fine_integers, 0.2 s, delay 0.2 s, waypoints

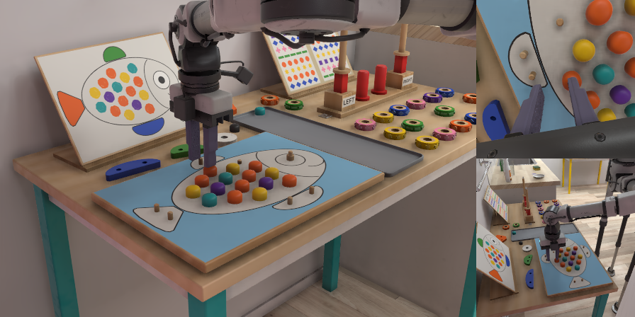R 717 58 816, 0 0 -100, -94 34 0, 31. Base. Camera 254 838 1200, 41 -82 -40, -89 -45 -1
71744,5767,81602,-17993,25702,-30,3088,0,0,0

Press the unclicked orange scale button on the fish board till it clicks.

71744,5767,80202,-18034,25676,-47,3088,6,10,3
